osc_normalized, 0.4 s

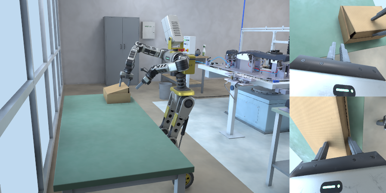R 504 5 118, 24 1 -97, -97 -4 -24, 62. L 421 198 147, 67 -22 -71, -31 -95 0, 14. Base. Camera 805 2171 580, -21 -95 -25, -98 22 2

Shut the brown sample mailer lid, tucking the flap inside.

[-0.005, 0.006, -0.012, 0.001, 0.140, -0.003, -0.13, 0.000, 0.000, 0.000, 0.000, 0.000, 0.000, 0.74, 0.000, 0.000, 0.000]
